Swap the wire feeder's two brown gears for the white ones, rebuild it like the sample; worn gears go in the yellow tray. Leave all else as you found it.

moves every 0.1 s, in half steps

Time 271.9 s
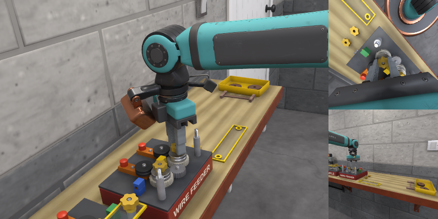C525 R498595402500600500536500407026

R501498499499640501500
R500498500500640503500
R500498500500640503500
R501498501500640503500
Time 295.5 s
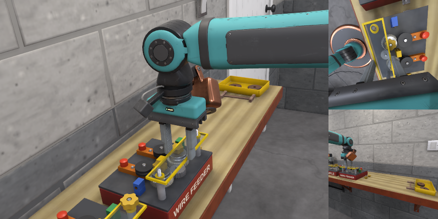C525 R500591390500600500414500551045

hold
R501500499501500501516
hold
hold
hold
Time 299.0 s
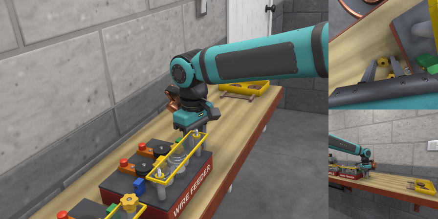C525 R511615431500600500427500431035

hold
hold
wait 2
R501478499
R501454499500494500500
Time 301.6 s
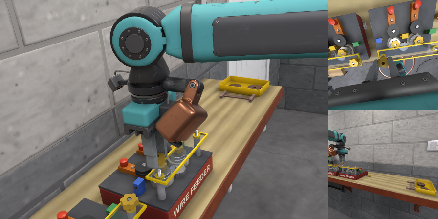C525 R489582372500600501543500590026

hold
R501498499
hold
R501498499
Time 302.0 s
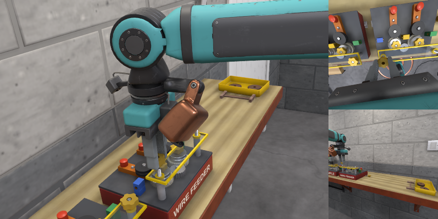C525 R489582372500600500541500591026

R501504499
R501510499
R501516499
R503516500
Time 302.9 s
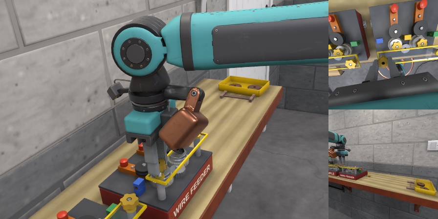C525 R489585372500600500541500591026

R501512499
R501514499
R501508499500508500500
R501504499500546500500
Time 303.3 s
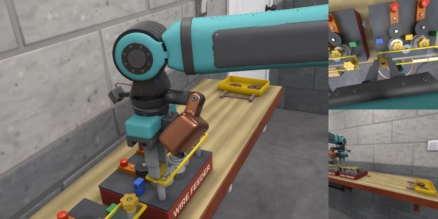C525 R489587372500600500543500590026

R501502499500590500500
R501502499500622500500
R501502499499634501500
R501502499500636503500
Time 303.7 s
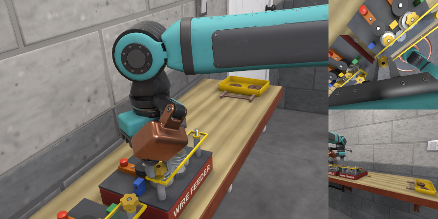C525 R489587372500600500586500551026

R501502499501636501500
R501502499500636500500
R501502499501638501500
R501502499501638501500
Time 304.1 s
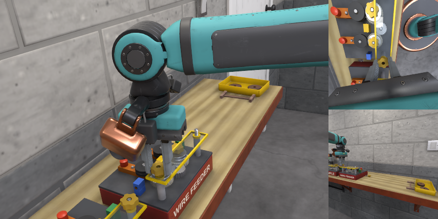C525 R489587372500600500593500463026

R501502499501638501500
R501502499501636501500
R501502499501636501500
R501502499501636501500
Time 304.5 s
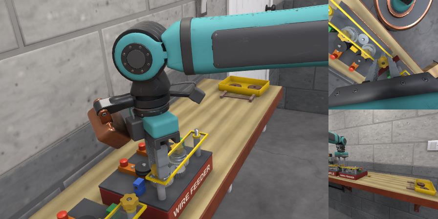C525 R489588372500600500537500407026

R501502499501638501500
R501502499501638501500
R501502499501638501500
R501502499501638501500
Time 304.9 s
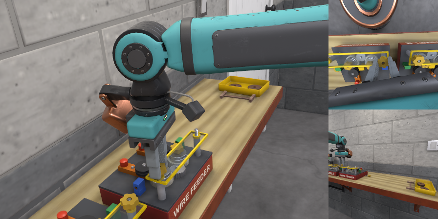C525 R489588372500600500457500410026

R501502499501636501500
R501502499500636500500
R501502499500636500500
R501502499500638500500
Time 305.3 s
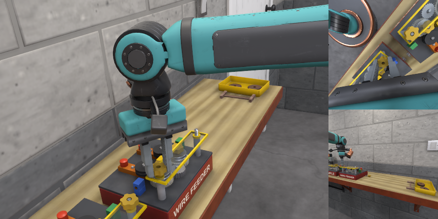C525 R489588372500600500405500469026

R501502499500638500500
R501502499500638500500
R501502499500636500500
R501502499500636500500
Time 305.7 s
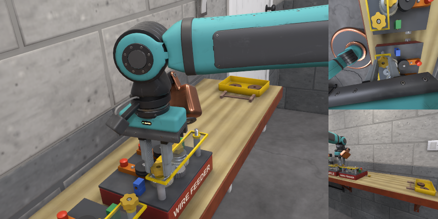C525 R489588372500600500412500548026

R501502499500636500500
R501502499500638500500
R501502499500638500500
R501502499500618500500
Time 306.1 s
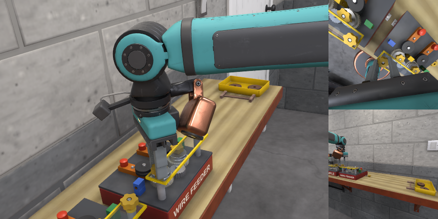C525 R489588372500600500474500597026

R501502499500574500500
hold
hold
hold
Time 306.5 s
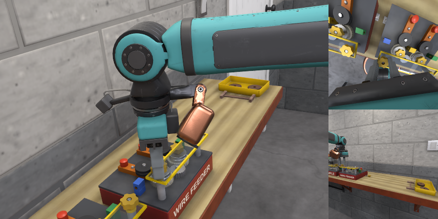C525 R489588372500600500496500600026

R501502499500502500514
hold
hold
hold
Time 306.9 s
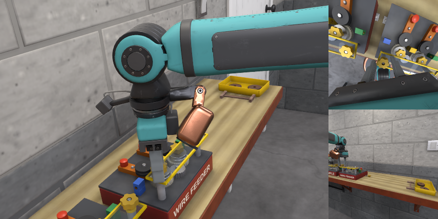C525 R489588372500600500497500600040

R503498500500494500500
R503498500500458500500
R503498500500416500500
R501496499500382500500
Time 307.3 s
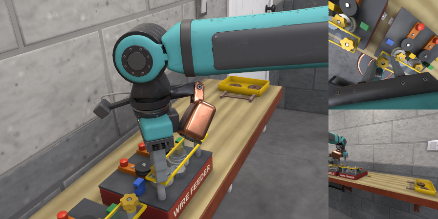C525 R489588372500600500468500595040

R501496499500370500500
R501496499500366500500
R501498499500366500500
R503498500500366500500
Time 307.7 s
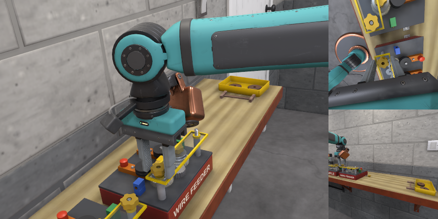C525 R489588372500600500410500543040

R503498500501366501500
R503498500501366501500
R501498499501366501500
R501498499500368500500
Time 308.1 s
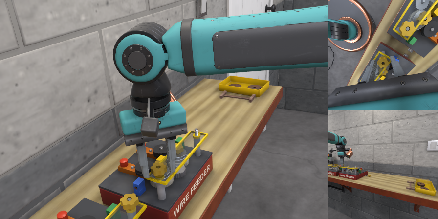C525 R489588372500600500406500465040

R501498499500368500500
R503498500500368500500
R503498500500366500500
R501498499500366500500
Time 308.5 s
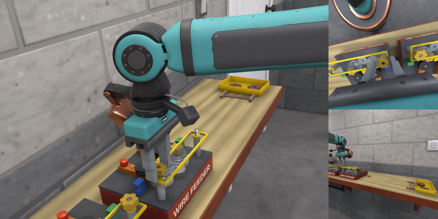C525 R489588373500600500460500408040

R501496499500366500500
R501496499500366500500
R503496500500366500500
R503498500500366500500
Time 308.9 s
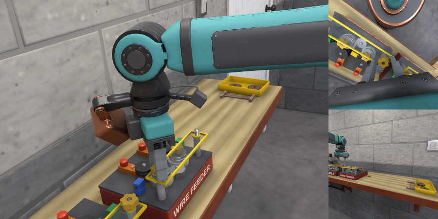C525 R489588372500600500538500408040

R501498499500366500500
R501498499500366500500
R501498499500368500500
R503498500500368500500
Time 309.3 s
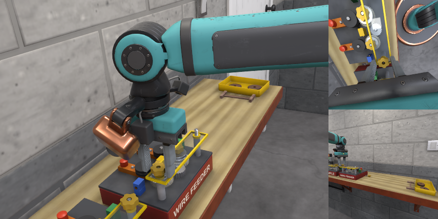C525 R489588372500600500593500463040

R503498500500368500500
R503498500500366500500
R501498499500366500500
R501498499500366500460
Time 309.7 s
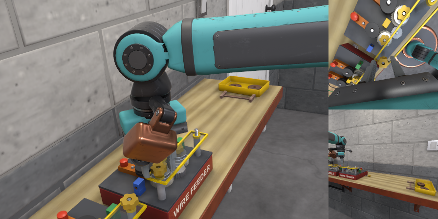C525 R489588372499600500591500541040

R501498499501394499500
R501498499501438499500
hold
hold
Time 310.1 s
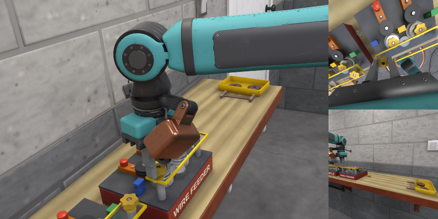C525 R489588372499600500570500572026

R501498499500528500500
R501498499500570500500
R501498499500610500500
R501498499500628500500
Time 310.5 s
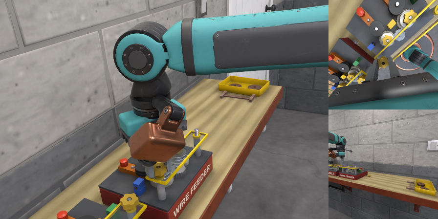C525 R489588372500600500593500537026

R501498499500634500500
R501498499500634500500
R501498499500634500500
R501498499499634501500
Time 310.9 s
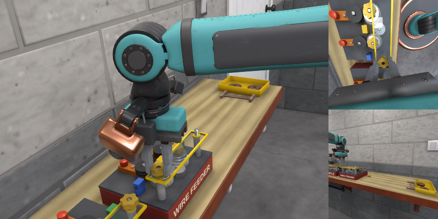C525 R489588372500600501591500458026

R501498499499634501500
R501498499499634501500
R501498499499634501500
R501498499499634501500
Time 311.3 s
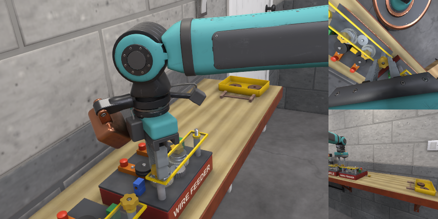C525 R489588372500600500542500409026

R501498499499634501500
R501498499500632503500
R501498499500632503500
R500498500500634503500
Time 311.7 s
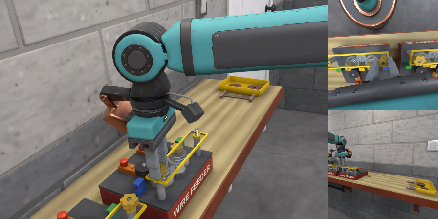C525 R489588372500600500455500411026

R500498500500634503500
R500498500501634501500
R500498500501634501500
R500498500501634501500
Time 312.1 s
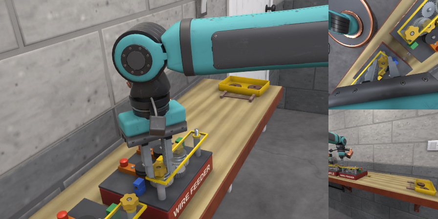C525 R489588372501600500404500470026

R500498500501634501500
R500498500501632501500
R503498500501632501500
R503498500501634501500
